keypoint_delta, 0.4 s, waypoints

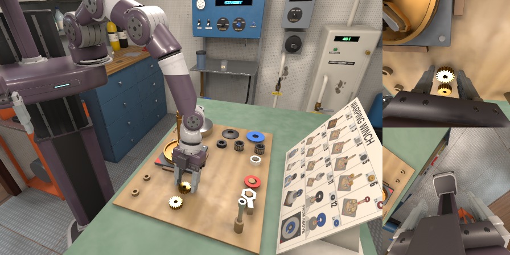R -438 255 401, 0 100 0, -87 0 -50, 94. L -34 520 485, -14 97 -22, 86 0 -52, 52. Base. Camera 548, -2 53 85, 100 3 0

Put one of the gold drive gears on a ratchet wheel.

R500500500500500499500500499 L499500500479501514522501486 B500500499
